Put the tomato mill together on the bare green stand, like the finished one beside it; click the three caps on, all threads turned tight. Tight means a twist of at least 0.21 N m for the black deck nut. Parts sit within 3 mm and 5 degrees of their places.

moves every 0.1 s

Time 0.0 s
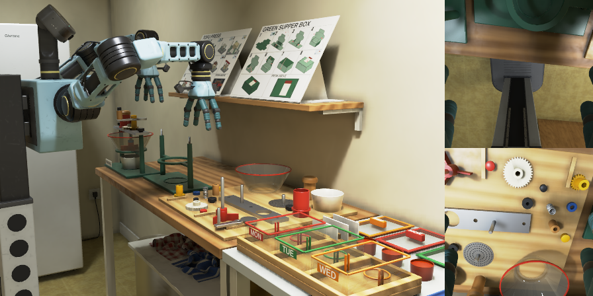C509 R481544625500600501443500582112t519434631i519566631m481566631r481434631e430494568 L428529710500600500557500418112t519566631i519434631m481434631r481566631e364487750

R498499500 L498500500
hold
R499500497501500500500
R501502492502499500500
R503504486504498500500e496511490
R505507481505496501500e495515487
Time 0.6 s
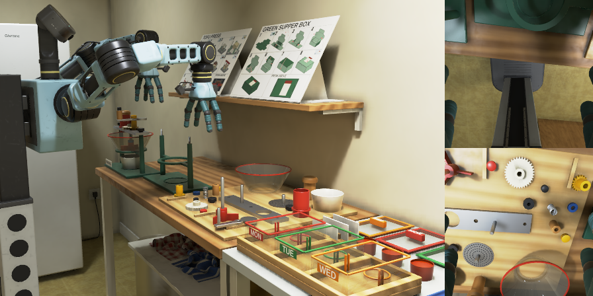C509 R482545622500600504441497581112t519434631i519566631m481566631r481434631e429496566 L428529710500600500557500418112t519566631i519434631m481434631r481566631e364487750

R506511478507494501500e495520485
R506516478509492502500e496527484
R505522482510489502500e499533485
R505527488511485502500e503539488
R504531497511480502500e508541493
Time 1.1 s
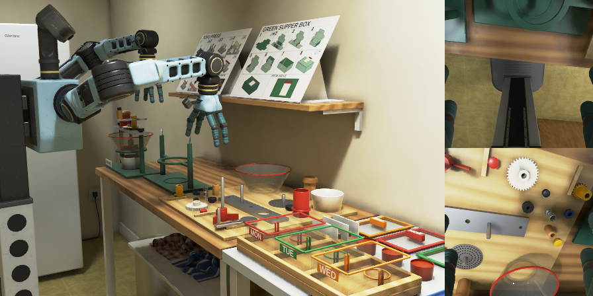C509 R486553615495598518430483569112t519434631i519566631m481566631r481434631e428508559 L428529710500600500557500418112t519566631i519434631m481434631r481566631e364487750

R503534509511476501500e514544499
R502534521510472500500e520541506
R502531533509468498500
R502526542507464497500e528531521 Le500500499
R502520547505462494500e532524527 L498499501
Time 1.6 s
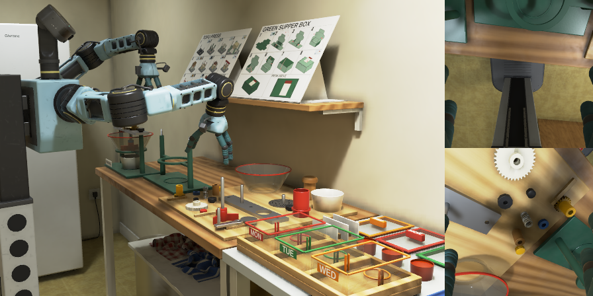C509 R487567626484595527407476528112t519434631i519566631m481566631r481434631e435525562 L428529710500600500557500418112t519566631i519434631m481434631r481566631e364487750

R502512549502460492500e532513531 Le501500499
R502506548500460490500e531503533
R503499543497462489500e527493534 Le502500499
R505494537495465488500e524486532 Le502500498
R506490529493469487500e519481530
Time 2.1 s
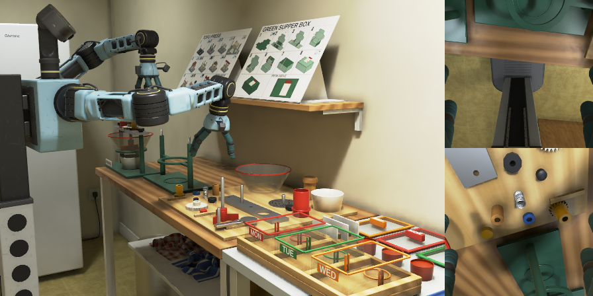C509 R489569645486598515404490472112t519434631i519566631m481566631r481434631e448527576 L428529710500600500557500418112t519566631i519434631m481434631r481566631e364486750

R507487522492473487500e515478527
R507486516492477488500e510478521
R507486511492482490500e507479518
R506488507493486492500e505484514
R504491503495491495500e503488510
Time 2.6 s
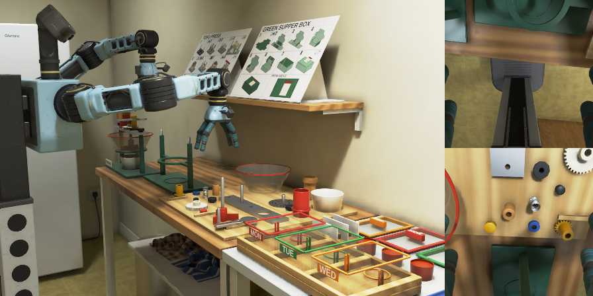C509 R493564651498600501417499445112t519434631i519566631m481566631r481434631e452518585 L428529710500600500557500418112t519566631i519434631m481434631r481566631e364486750

Re502494506
hold
hold
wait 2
R497498501
hold
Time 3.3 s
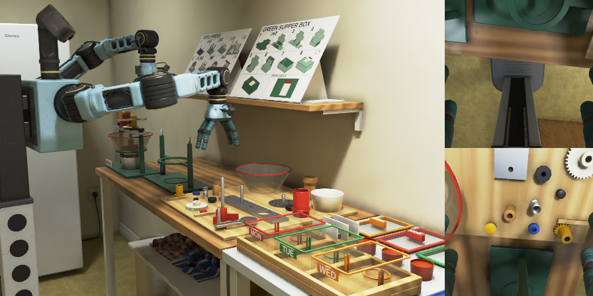C509 R493563651499600500418500443112t519434631i519566631m481566631r481434631e453516586 L428529710500600500557500418112t519566631i519434631m481434631r481566631e364486750

hold
hold
R503503500503497497500t500507500i500493500m500493500r500507500 L487494505496501499500
R510508499507493493500t500512500i500488500m500488500r500512500 L476488511493503499500
R520516498514488488500t500511500i500489500m500489500r500511500 L464483516490504499500
R529522497519483483500t500511499i500489499m500489499r500511499 L458482518488504499500
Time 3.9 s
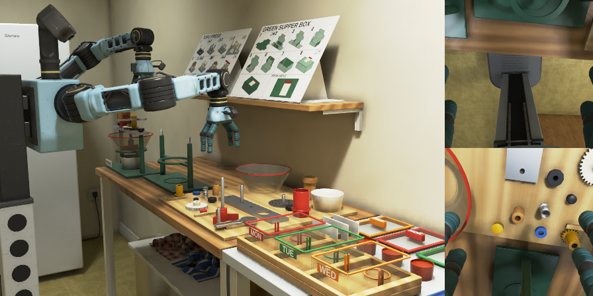C509 R497566651506600507422509438095t519445631i519556632m481556632r481444632e451518583 L422526713501600494555494417112t519566631i519434631m481434631r481566631e358487756

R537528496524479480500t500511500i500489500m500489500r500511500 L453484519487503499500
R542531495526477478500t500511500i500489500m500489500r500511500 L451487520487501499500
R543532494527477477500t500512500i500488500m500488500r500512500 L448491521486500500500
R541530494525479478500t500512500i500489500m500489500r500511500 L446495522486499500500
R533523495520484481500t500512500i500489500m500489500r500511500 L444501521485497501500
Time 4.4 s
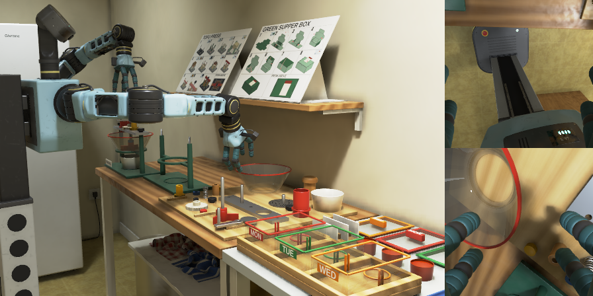C509 R514578650524585547454553429061t519462631i519540631m481540631r481460631e445526572 L402520721503597474553476419112t519566631i519434631m481434631r481566631e337494770

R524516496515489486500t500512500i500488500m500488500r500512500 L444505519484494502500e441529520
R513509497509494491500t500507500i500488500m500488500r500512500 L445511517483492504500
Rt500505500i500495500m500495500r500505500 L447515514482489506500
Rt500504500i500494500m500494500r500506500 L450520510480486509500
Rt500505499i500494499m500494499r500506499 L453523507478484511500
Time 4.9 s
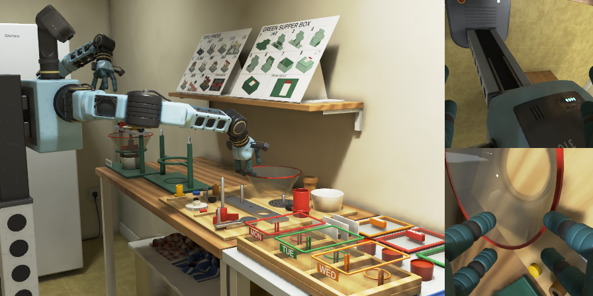C509 R521583649528574561469567433037t519474631i519528631m481528632r481472632e444528571 L379525727504587451565460435112t519566631i519434631m481434631r481566631e311509777

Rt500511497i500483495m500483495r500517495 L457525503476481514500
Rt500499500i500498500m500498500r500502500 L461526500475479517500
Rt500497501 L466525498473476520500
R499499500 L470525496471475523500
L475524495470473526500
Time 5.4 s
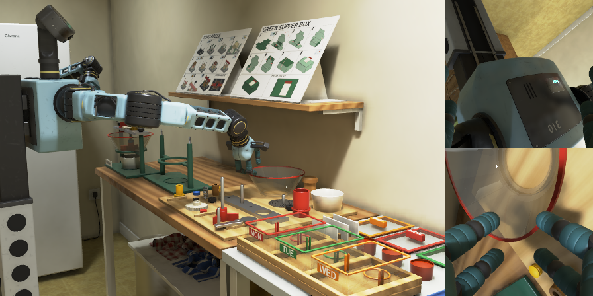C509 R521583650529574561469567433030t519476631i519523631m481522631r481478631e444528571 L363536727507563423590462477112t519566631i519434631m481434631r481566631e287525770

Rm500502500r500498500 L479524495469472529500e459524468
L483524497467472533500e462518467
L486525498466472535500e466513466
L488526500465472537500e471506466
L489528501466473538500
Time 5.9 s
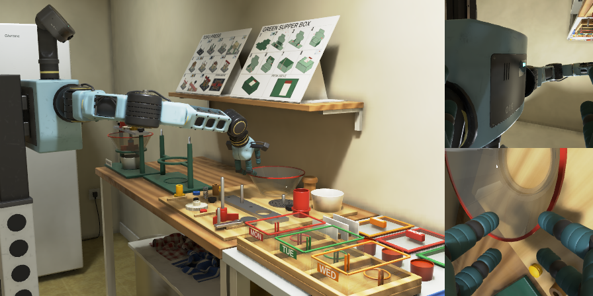C509 R521583650529574561469567433031t519476631i519524631m481524631r481476631e444528571 L357546725523525406596511526112t519566631i519434631m481434631r481566631e270533755

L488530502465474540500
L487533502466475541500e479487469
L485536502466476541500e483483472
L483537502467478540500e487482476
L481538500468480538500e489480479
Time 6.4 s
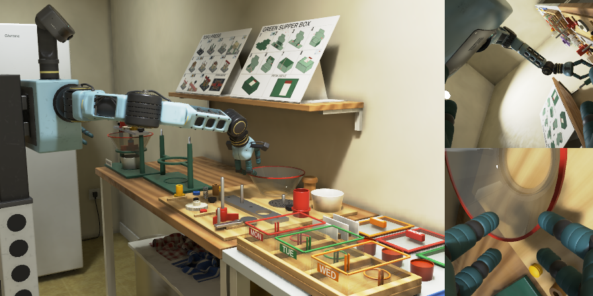C509 R521583650529574561469567433031t519476631i519524631m481524631r481476631e444528572 L352559726552498414556577532112t519566631i519434631m481434631r481566631e262528742

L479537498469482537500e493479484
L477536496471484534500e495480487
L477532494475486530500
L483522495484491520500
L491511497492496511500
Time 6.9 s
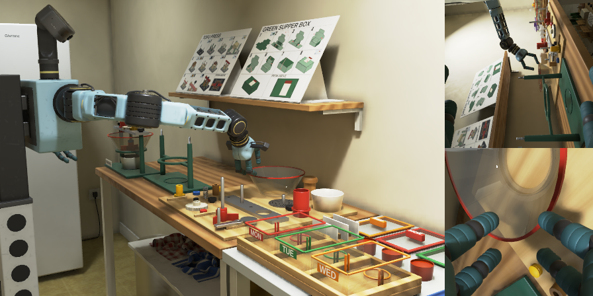C509 R521583650529574561469567433031t519476631i519524631m481524631r481476631e444528572 L343574725573495431508600501112t519566631i519434631m481434631r481566631e260520736

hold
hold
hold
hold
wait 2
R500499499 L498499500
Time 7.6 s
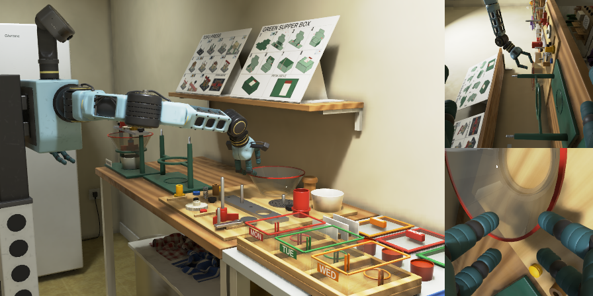C509 R521583650529574561469567433031t519476631i519524631m481524631r481476631e444528572 L343575725573497432504600499112t519566631i519434631m481434631r481566631e260519736

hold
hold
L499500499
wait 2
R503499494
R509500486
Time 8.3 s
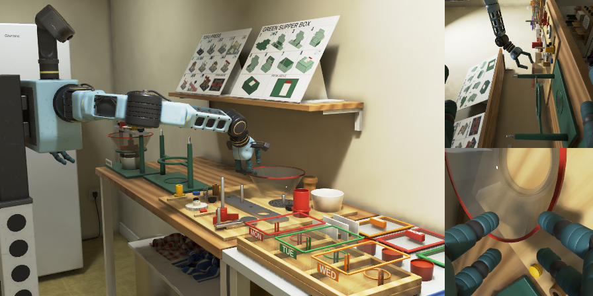C509 R522583649529574561469567433031t519476631i519524631m481524631r481476631e444528572 L343575725573497432504600499112t519566631i519434631m481434631r481566631e260519736

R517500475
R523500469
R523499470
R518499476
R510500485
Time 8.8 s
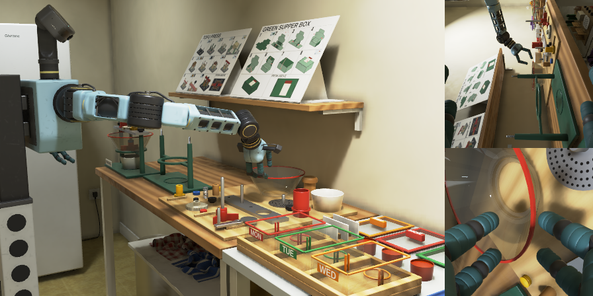C509 R530583638528574561469567433031t519476631i519524631m481524631r481476631e446529573 L343575725573497432504600499112t519566631i519434631m481434631r481566631e260519736

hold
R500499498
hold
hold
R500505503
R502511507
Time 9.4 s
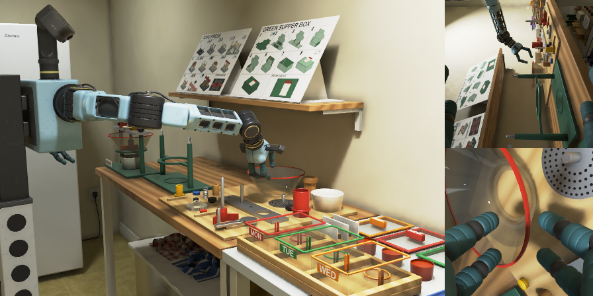C509 R532583637529574561469567433031t519476631i519524631m481524631r481476631e446529574 L343575725573497432504600499112t519566631i519434631m481434631r481566631e260519736

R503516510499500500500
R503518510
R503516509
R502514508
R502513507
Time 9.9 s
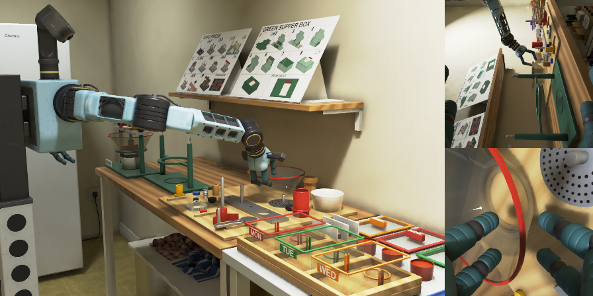C509 R533590641528575560469567432031t519476631i519524631m481524631r481476631e449531578 L343575725573497432504600499112t519566631i519434631m481434631r481566631e260519736

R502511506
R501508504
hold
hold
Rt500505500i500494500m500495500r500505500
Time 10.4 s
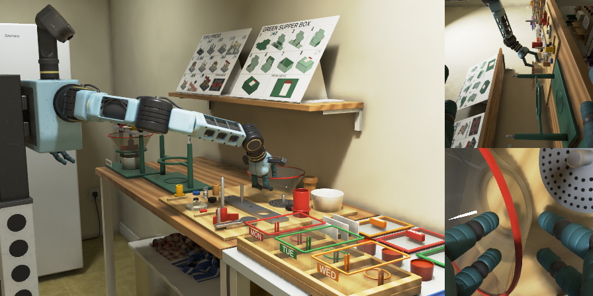C509 R534594642529574560469567432031t519476631i519524631m481524631r481476631e450533580 L343575725573497432504600499112t519566631i519434631m481434631r481566631e260519736

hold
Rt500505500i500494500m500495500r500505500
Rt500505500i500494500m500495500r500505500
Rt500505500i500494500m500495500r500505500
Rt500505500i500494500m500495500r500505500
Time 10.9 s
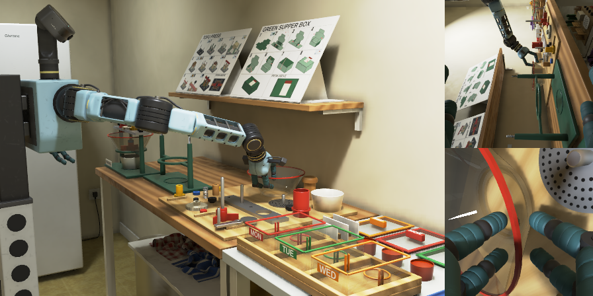C509 R534594642529575560469567432015t519484631i519515631m481517631r481483631e450533580 L343575725573497432504600499112t519566631i519434631m481434631r481566631e260519736

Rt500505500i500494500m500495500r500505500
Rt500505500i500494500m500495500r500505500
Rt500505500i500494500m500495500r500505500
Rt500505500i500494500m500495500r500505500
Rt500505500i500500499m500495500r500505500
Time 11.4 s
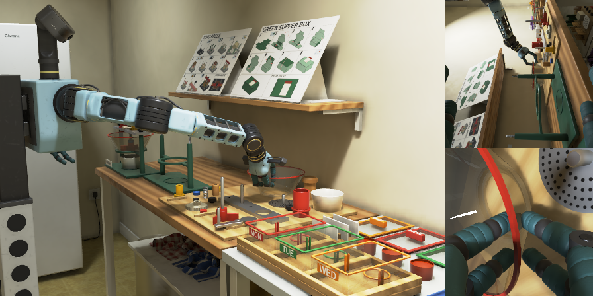C509 R534594642529574560469567432001t519491631i519508632m481510631r481490631e450533580 L343575725573497432504600499112t519566631i519434631m481434631r481566631e260519736

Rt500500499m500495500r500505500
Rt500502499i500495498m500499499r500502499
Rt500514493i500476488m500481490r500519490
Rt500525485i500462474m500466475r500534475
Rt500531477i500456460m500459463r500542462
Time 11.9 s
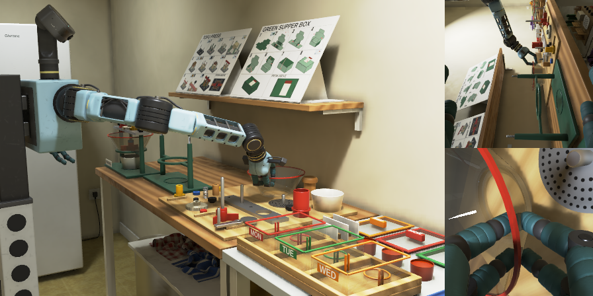C509 R534594642529575560469567432000t518493631i519506631m481506630r481493631e450533580 L343575725573497432504600499112t519566631i519434631m481434631r481566631e260519736

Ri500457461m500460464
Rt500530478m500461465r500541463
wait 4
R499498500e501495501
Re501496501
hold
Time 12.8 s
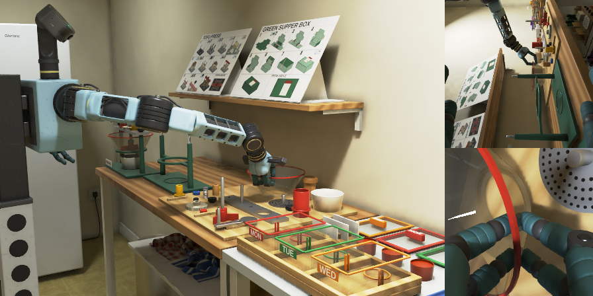C509 R534594642529575560469567432000t518494630i519506631m481505630r481493630e450532580 L343574725573497432504600499112t519566631i519434631m481434631r481566631e260519736

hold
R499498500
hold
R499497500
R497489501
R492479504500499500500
